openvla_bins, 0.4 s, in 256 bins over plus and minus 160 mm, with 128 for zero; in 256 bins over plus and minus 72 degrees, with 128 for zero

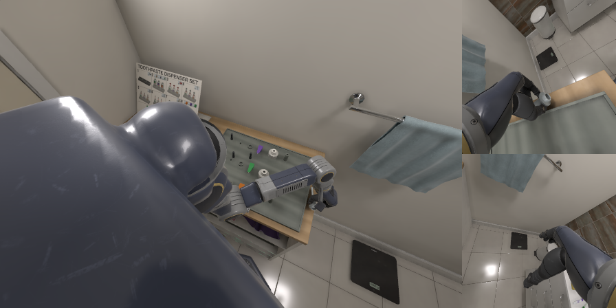R 513 398 240, 0 59 80, 80 -49 36, 96, tips 15 -12 123, 21 106 124, 4 106 125, -13 107 122, -28 104 102. L 341 203 700, -18 50 84, -94 -34 0, 5, tips 15 -32 124, 16 -61 125, 6 -44 67, -10 -40 59, -21 -40 54. Base. Head 58 53. Camera 720, 0 -59 -80

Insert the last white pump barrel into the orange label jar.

128 128 128 128 128 128 255 128 128 128 128 128 128 128 128 128 128 128 128 128 128 128 77 82 102 113 111 105 0 128 128 128 128 128 128 128 128 126 128 128 127 128 127 126 128 128 128 128 128
